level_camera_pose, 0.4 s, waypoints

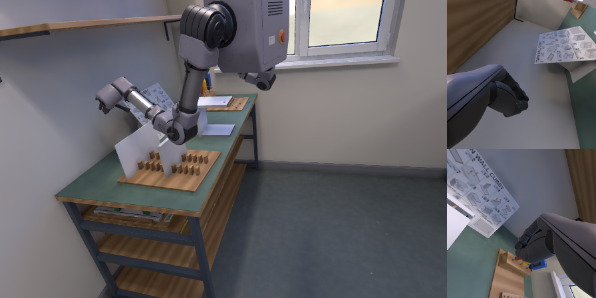R -156 303 1582, -9 90 42, -87 -28 40, 0, tips 15 42 123, 21 52 125, 5 50 125, -11 51 122, -29 53 110. L -578 317 1082, -63 71 33, 3 45 -89, 0, tips 14 -38 124, 20 -48 125, 5 -50 125, -11 -51 122, -37 -88 109. Base. Camera 1417, -5 47 88, 99 11 0
R461576646491590542413472540000t500500500i500500500m500500500r500500500l500500500 L355579520437571533503545411000t500500500i500500500m500500500r500500500l500500500 B500500500

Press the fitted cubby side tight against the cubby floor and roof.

R461576646491590542413473540000t501503500i500498499m500499499 L355579521438571533503545411000t501496499i500498500m500501499 B544498378
